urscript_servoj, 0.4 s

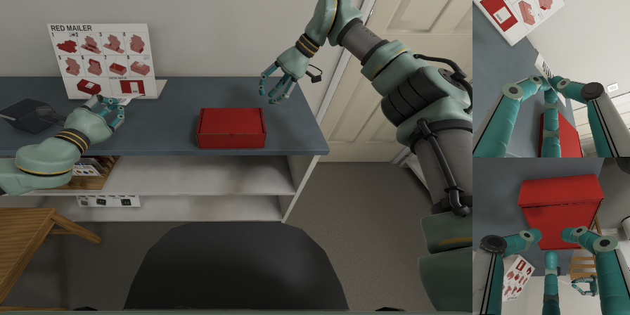R joints 94 23 -74 54 -108 108 34, 645 -105 959, 3 49 -87, -83 50 25, 30, tips 0 -23 146, 20 11 147, -20 11 147. L joints 76 81 -90 130 -3 -52 -66, 562 357 974, 99 -10 -5, 5 0 100, 0, tips 0 8 146, 6 -4 146, -5 -3 146. Torso joints 234. Base. Head 0 49. Camera 104 2 1267, 66 0 -75, 0 -100 0
servoj([1.6464, 0.3980, -1.2964, 0.9349, -1.8824, 1.8829, 0.5848]) # right
rq_move(202) # right
set_thumb([0.000, -0.023, 0.146]) # right
set_index([0.020, 0.011, 0.147]) # right
set_middle([-0.020, 0.011, 0.147]) # right
servoj([1.3209, 1.4066, -1.5693, 2.2748, -0.0524, -0.9150, -1.1439]) # left
rq_move(255) # left
set_thumb([0.000, 0.008, 0.146]) # left
set_index([0.006, -0.004, 0.146]) # left
set_middle([-0.005, -0.003, 0.146]) # left
set_torso([0.234])
set_base([0.000, 0.000, 0.0000])
set_head([0.0010, 0.8489])

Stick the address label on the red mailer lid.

servoj([1.6455, 0.3805, -1.2938, 0.9013, -1.8783, 1.8727, 0.5605]) # right
rq_move(201) # right
servoj([1.4452, 1.0617, -1.5505, 2.3587, 0.5067, -1.5038, -1.1678]) # left
rq_move(236) # left
set_thumb([0.000, -0.009, 0.137]) # left
set_index([-0.013, 0.007, 0.132]) # left
set_middle([0.015, 0.009, 0.131]) # left
set_base([0.000, 0.000, -0.0001])
